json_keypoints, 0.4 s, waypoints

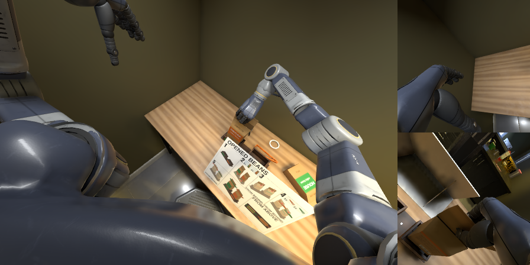R 529 -83 1061, 5 16 -99, -95 31 1, 0, tips 16 41 124, 22 51 126, 4 49 124, -13 46 121, -28 49 109. L 386 303 1430, 0 0 -100, -100 0 0, 96, tips 15 12 123, 21 -106 124, 4 -106 125, -12 -107 122, -28 -104 102. Base. Head 17 61. Camera 98 21 1620, 47 15 -87, 30 -95 0
{"right": {"points": [523.5, -102.3, 1179.7, 538.7, -85.8, 1061.4, 519.7, -79.5, 1061.5], "thumb": [16.5, 40.6, 123.8], "index": [21.7, 51.2, 125.9], "middle": [4.2, 48.9, 123.9], "ring": [-12.9, 46.2, 121.3], "little": [-27.7, 48.6, 109.2]}, "left": {"points": [386.0, 302.9, 1549.6, 327.7, 302.8, 1429.7, 443.7, 302.7, 1429.4], "thumb": [15.1, 12.0, 123.1], "index": [21.1, -105.7, 124.2], "middle": [4.0, -106.2, 125.3], "ring": [-12.5, -106.9, 121.6], "little": [-28.1, -104.4, 102.2]}, "base": [0.0, 0.0, 0.000], "head": [0.305, 1.056]}

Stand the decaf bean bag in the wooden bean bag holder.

{"right": {"points": [523.3, -102.5, 1174.7, 538.5, -86.1, 1056.4, 519.5, -79.9, 1056.5], "thumb": [20.8, 76.3, 103.8], "index": [18.3, 28.2, 114.6], "middle": [4.9, 40.6, 119.3], "ring": [-11.8, 42.3, 119.3], "little": [-27.6, 48.6, 109.2]}, "left": {"points": [385.6, 303.0, 1549.6, 327.3, 302.7, 1429.8, 443.3, 302.7, 1429.5]}, "base": [0.0, 0.1, 0.000]}
